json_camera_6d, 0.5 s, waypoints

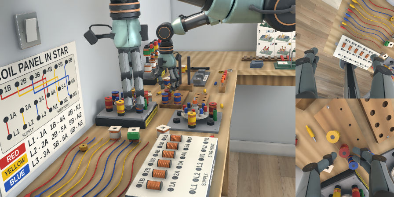R 84 -49 1417, 6 94 32, 69 20 -69, 38, tips 0 -28 146, 12 27 147, -12 27 147. L -35 -18 696, 6 94 32, -13 -31 94, 126, tips 0 75 145, 12 -74 147, -12 -74 147. Base. Camera 1288, -5 -94 -32
{"right": {"position": [0.084, -0.049, 1.417], "rotation": [0.720, -0.262, 0.643, 0.692, 0.198, -0.694], "gripper": 0.038, "thumb": [0.000, -0.028, 0.146], "index": [0.012, 0.027, 0.147], "middle": [-0.012, 0.027, 0.147]}, "left": {"position": [-0.035, -0.018, 0.696], "rotation": [-0.990, 0.095, -0.105, -0.130, -0.315, 0.940], "gripper": 0.126, "thumb": [0.000, 0.075, 0.145], "index": [0.012, -0.074, 0.147], "middle": [-0.012, -0.074, 0.147]}, "base": [0.000, 0.000, 0.000]}

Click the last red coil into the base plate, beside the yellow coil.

{"right": {"position": [0.083, -0.028, 1.426], "rotation": [0.724, -0.260, 0.639, 0.688, 0.202, -0.697], "gripper": 0.038, "thumb": [0.000, -0.029, 0.146], "index": [0.012, 0.026, 0.147], "middle": [-0.012, 0.028, 0.147]}, "left": {"position": [-0.035, -0.018, 0.696], "rotation": [-0.990, 0.095, -0.105, -0.130, -0.315, 0.940], "gripper": 0.126, "thumb": [0.000, 0.075, 0.145], "index": [0.012, -0.074, 0.147], "middle": [-0.012, -0.074, 0.147]}, "base": [0.000, 0.000, 0.000]}
